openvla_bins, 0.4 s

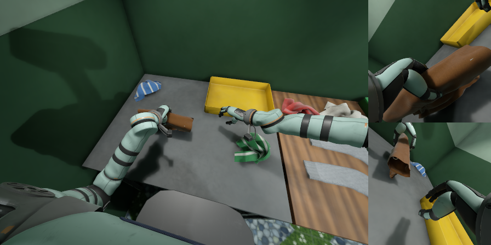R 187 -17 621, -22 31 92, -61 -78 12, 31, tips 13 18 104, 18 62 105, 4 61 105. L -76 -24 621, 10 31 95, -23 93 -28, 32, tips 12 -9 105, 19 -53 106, 4 -53 106. Base. Head 14 49. Camera 1382, -3 -58 -81

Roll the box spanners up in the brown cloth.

128 128 128 128 128 128 99 128 128 128 128 128 128 128 128 128 130 125 148 128 128 128 54 128 128 128 128 128 128 128 128 128 128 128 128 128 128
